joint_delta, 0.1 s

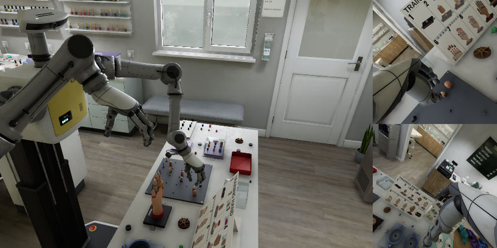R joints 70 75 -25 117 -100 102 -128, 514 -259 573, 0 0 -100, 100 0 0, 104, tips 9 -10 133, 25 112 135, 7 113 135, -11 113 131. L joints 74 45 -125 97 2 -35 120, 620 159 69, 0 0 -100, -96 29 0, 22, tips 15 -32 134, 26 -70 136, 7 -70 135, -11 -43 71. Torso joints 885. Base. Camera 811 -812 951, -20 85 -49, 97 24 1

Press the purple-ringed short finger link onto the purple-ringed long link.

L491497504490495503500499t500500500i501500500m500500500r500500500 B500500500
